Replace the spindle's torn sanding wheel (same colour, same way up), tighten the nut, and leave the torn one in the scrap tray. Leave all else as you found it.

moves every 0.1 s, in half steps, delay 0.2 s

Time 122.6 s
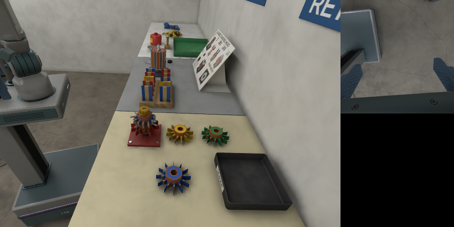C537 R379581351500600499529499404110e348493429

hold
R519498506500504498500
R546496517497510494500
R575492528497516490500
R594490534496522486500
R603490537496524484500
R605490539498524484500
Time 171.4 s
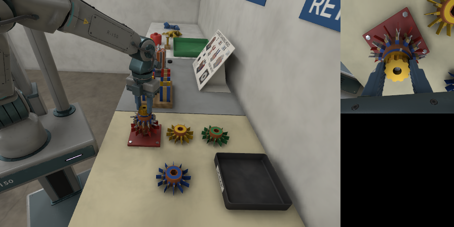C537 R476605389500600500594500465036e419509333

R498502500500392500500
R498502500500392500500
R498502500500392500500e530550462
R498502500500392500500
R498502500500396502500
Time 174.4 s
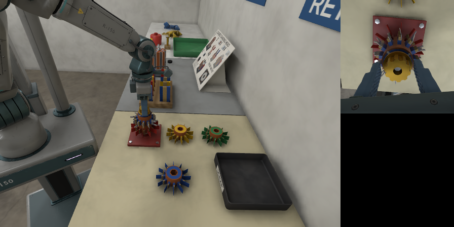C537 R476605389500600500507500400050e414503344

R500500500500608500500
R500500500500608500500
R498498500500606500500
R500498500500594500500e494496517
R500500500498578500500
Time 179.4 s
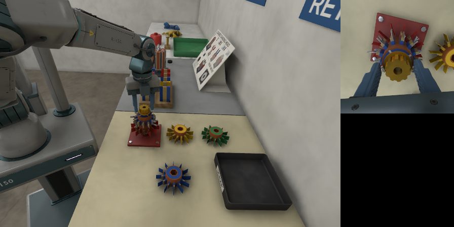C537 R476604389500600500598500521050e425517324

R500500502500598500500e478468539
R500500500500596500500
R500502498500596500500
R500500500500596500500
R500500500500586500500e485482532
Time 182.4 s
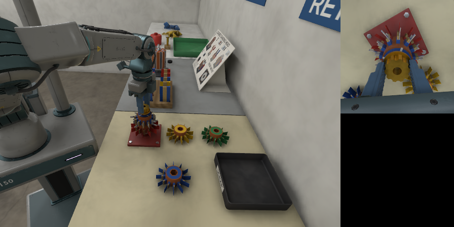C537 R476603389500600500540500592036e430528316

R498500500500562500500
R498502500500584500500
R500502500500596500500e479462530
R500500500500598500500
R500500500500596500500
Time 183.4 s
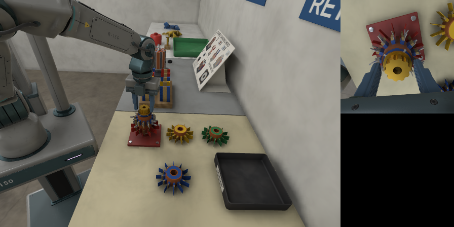C537 R476604389500600500597500474050e421511330

R500500500500598500500e482476536
R500500500500594500500
R500500500500584500500
R498500500500568500500
R500500500500540500500
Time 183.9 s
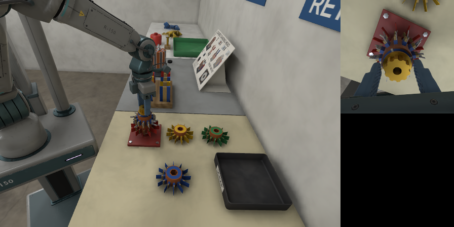C537 R476604389500600500541500409050e416504340

R500500498
hold
hold
R500500500500482500460
R500500500500460500460
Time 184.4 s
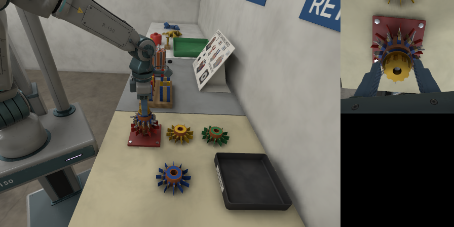C537 R476604389500600500517500401050e414502344

R500498500500430500464e513514468
R500498500500406500500
R500498500500394500500
R498498500500392500500
R498498500500394500500e523534451
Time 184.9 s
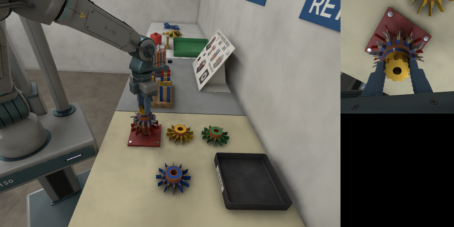C537 R476604389500600500568500427036e416505339

R500498500502394500500
R500498500502392502500
R500498500500392500500
R500498500500392500500e528546459
R498496500500394500500
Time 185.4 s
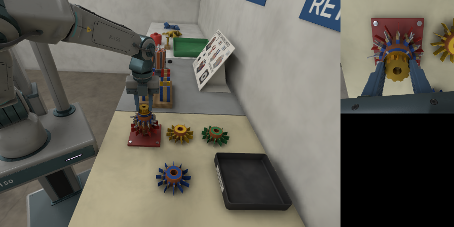C537 R476604389500600500598500518036e423514326

R500496500500406500500
R498496500500424500500e519534476
R500498500500456500500
R500500500500484500500
hold
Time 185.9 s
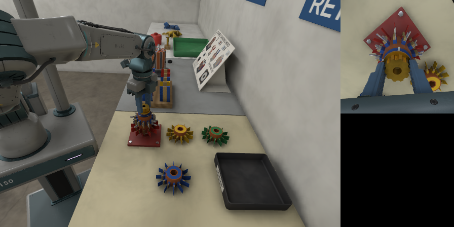C537 R476603389500600500553500585036e429525318

hold
R498498500500516500514
R498500500500536500500
R498500500500562500500
R500500498500586500500e479464524
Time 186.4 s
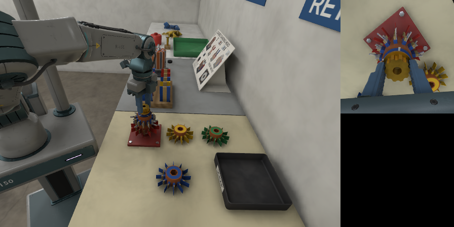C537 R476603389500600500557500582048e429525317

R500500500500596500500
R500502500500596500500
R500502500500596500500
R500500500500598500500e478466537
R500500500500598500500
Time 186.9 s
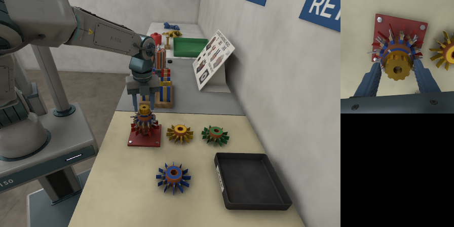C537 R476604389500600500599500516050e424516325

R500500500500598500500
R500500500500596500500
R500500500500596500500e482476538
R500502500500598500500
R500502500500596500500
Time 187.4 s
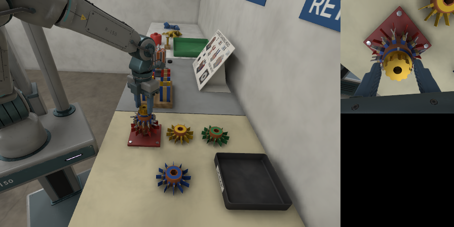C537 R476604389500600500574500432050e418507336

R498500500500584500500
R500500500500568500500
R500500498500540500500
R500500500500514500500
hold
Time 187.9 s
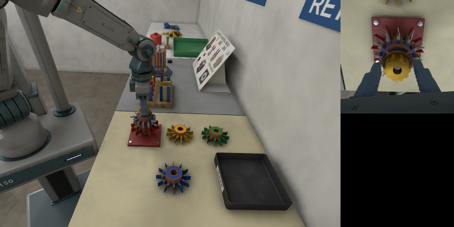C537 R476604389500600500507500400050e413502345

hold
R500498500500482500460e505506487
R500498500500460500460
R500500498500430500460
R500500500500406500490
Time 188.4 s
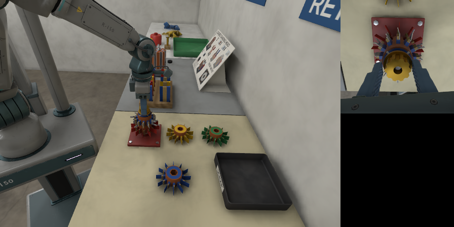C537 R476604389500600500514500401036e413502345

R500498500500392500490e519524456
R500498500500390500490
R500498500500390500490
R500498500500388500463e527536451
R500498502502388502500
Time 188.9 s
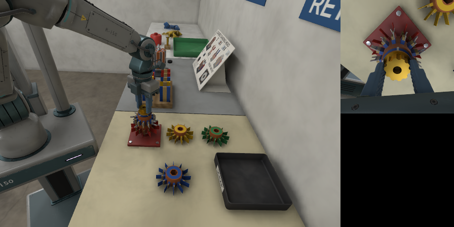C537 R476604389500600500584500447037e418507336

R498498500502390500500
R498498502500388500500e527544457
R498498502500390500500
R498496500500404500500
R498496500500420500500
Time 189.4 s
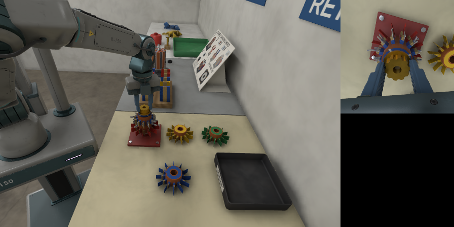C537 R476603389500600500590500543036e424517324

R498496500500450500500e514526482
hold
hold
R500498500500516500513
R500500500500536500500
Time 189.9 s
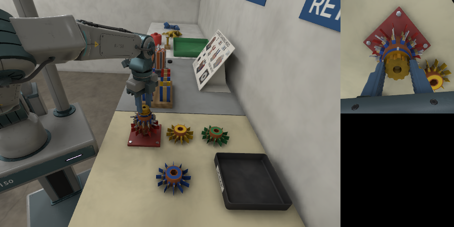C537 R476603389500600500561500579036e429525318

R498502500500562500500
R498502500500582500500
R500500500500594500500e479462532
R500500500500596500500
R500502500500596500500
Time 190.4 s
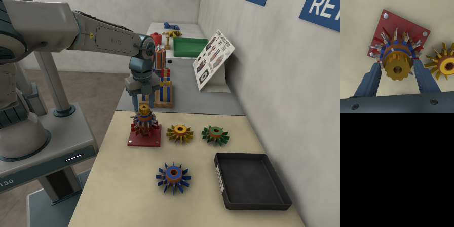C537 R476603389500600500592500539050e425518322

R498502500500596500500
R500502500500596500500e480472536
R500502498500594500500
R500500498500584500500
R498500500500568500500
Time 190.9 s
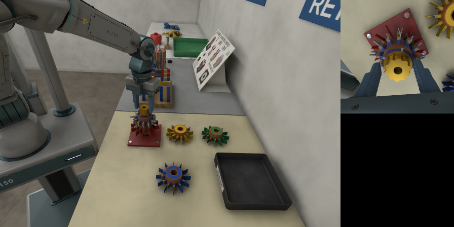C537 R476604389500600500588500453050e419509332

R500500500500540500500
hold
hold
hold
R500500500500482500460
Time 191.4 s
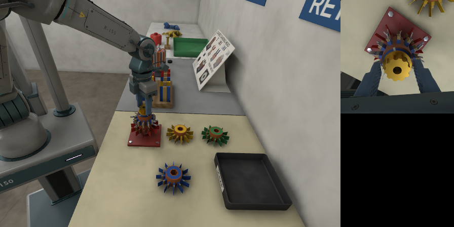C537 R476604389500600500562500421050e416505339

R500500500500460500460
R500498500500430500462e516522466
R498498500500404500500
R500498500500392500500
R498498500500388500500
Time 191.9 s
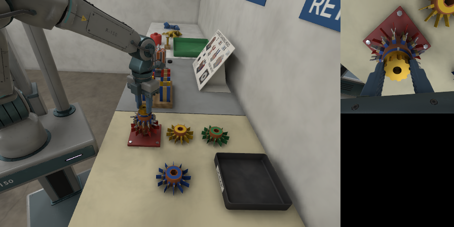C537 R476604389500600500586500449037e418507335

R498498502502388500500e529544453
R498498502500388500500
R498498500500390500500
R498498500500390500500e530550461
R498498500500388500500
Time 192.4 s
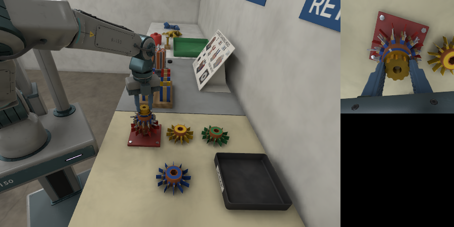C537 R476604389500600500590500545036e425517323

R500498498500390500500
R498496500500402500500e523546475
R498496500500420500500
R500496500500452500500
hold
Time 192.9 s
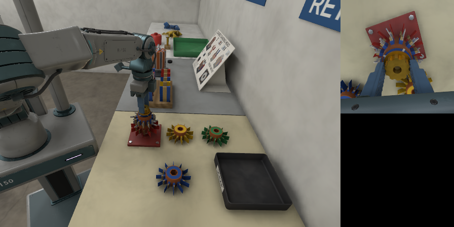C537 R476603389500600500517500599037e432530315

R500498500500496500500
hold
R500498500500498500513
hold
hold
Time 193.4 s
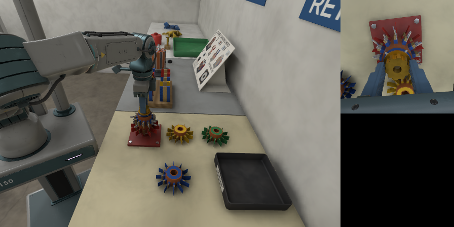C537 R476603389500600500503500600041e433532314

hold
R498500500502504500500
R498502500500518500500
R500504498500536500500
R500506500500552500500e491482509
R500506500500560500500
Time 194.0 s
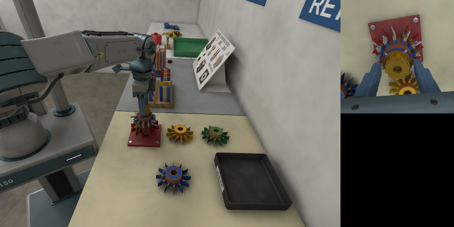C537 R476603389500600500512500599049e433532314

R500506500500552500500
R500504500500538500500
R500502500500520500500
R500500500
hold
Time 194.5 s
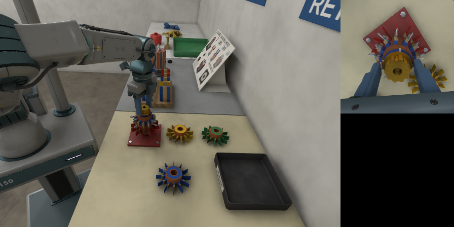C537 R476605389500600500553500585049e430526317

hold
R498500500500500500460
R500500500500500500460
R500498500500500500460
hold
hold
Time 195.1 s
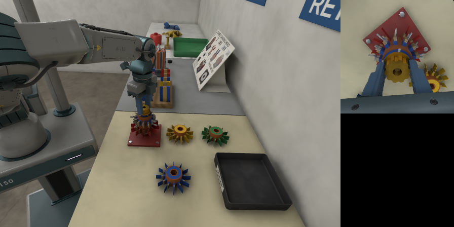C537 R476605389500600500553500585036e430526317

R500496498
R500492498
R500490498
R500488498
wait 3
R500482500
R498464498
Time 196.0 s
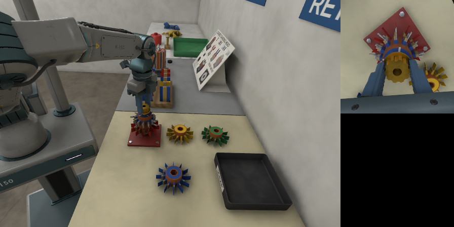C537 R476603389500600500553500585036e429526317

R497454492500506500500e481486496
R494456481500520500500e473482493
R489468455500546500500e450472485
R482486430500570500500e429462480
R479504416500584500500e423462478
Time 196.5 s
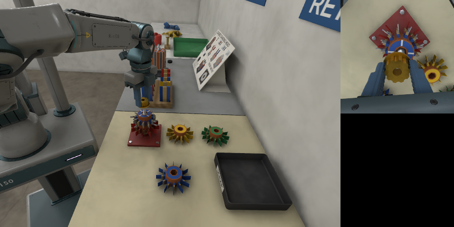C537 R475594386500600500562500578036e425522316

R480518414500590500500e426466484
R480536414500588500500
R481552416500586500500
R481564422498580500500
R484572427498574500500
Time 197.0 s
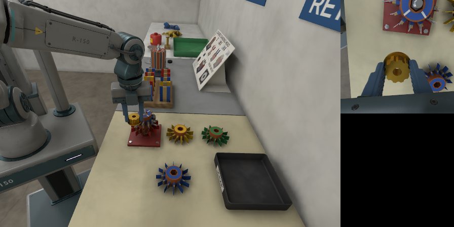C537 R470599363500600501599500511036e406513311

R487578439500562500500e497502494
R489582451500550500500e513514489
R493586473500530500500
R497582490
R500568498
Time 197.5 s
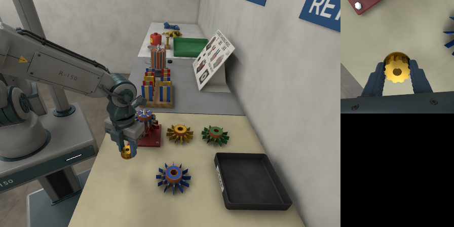C537 R466620347500600500589500454036e402512310

R500550500
R498536502
R498524500
R500512500
hold
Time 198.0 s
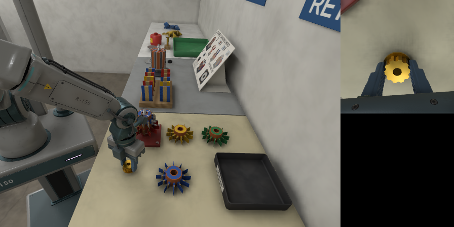C537 R466635347500600500588500453036e412518309

R500500500
hold
R500500500500500500540
hold
hold
hold
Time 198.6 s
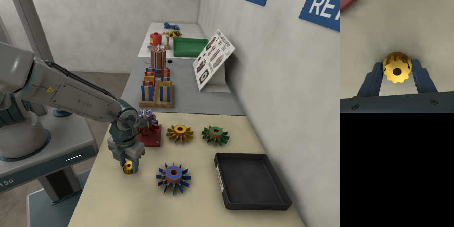C537 R466636347500600500588500453059e413519309

R500496500
R500472500
R500442500500502500500e464476504
R500418504500506498500e451464511
R501406512500512496500e447454526
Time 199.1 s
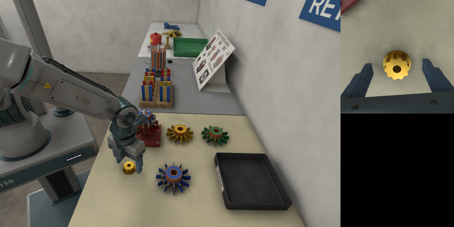C537 R466632347500600500588500453076e411518309

R507406531499528492500e449444552
R512412551498546486500e456440577
R515420567500560482500
R516428575502566480500
R519438580505572475500
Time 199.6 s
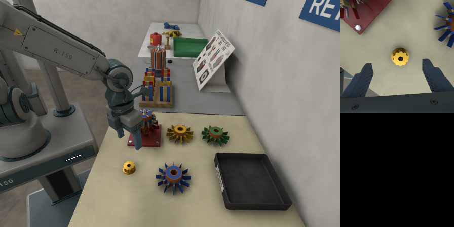C537 R468609355508600498573492432076e398505320

R522452586509578473500
R520468588513578472500
R522484586515576470500
R518506576515568472500
R515526565517558476500
